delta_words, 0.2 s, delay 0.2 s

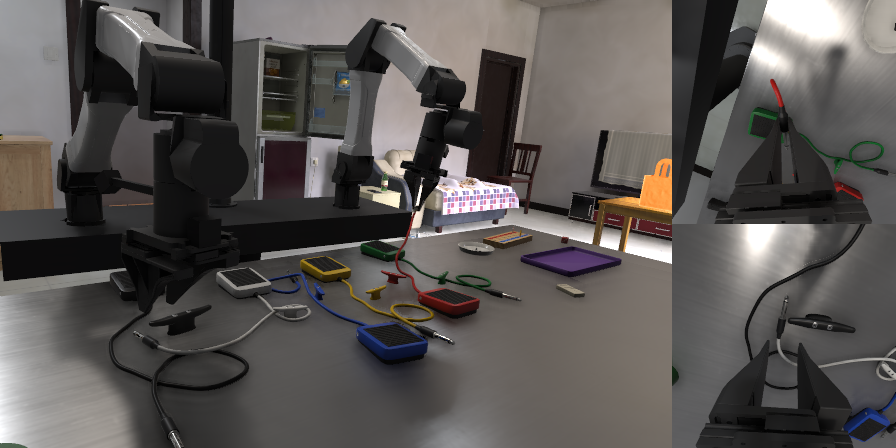R -194 225 543, -1 100 0, 60 1 80, 33. L 191 182 1054, -17 99 -1, 93 16 -34, 9. Camera 1088, 2 22 98, 100 -7 0

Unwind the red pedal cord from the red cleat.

R right 0 tipaway 0 L right 37 down 65 away 7 tipnear 1 cw 8 tipright 3 close 9
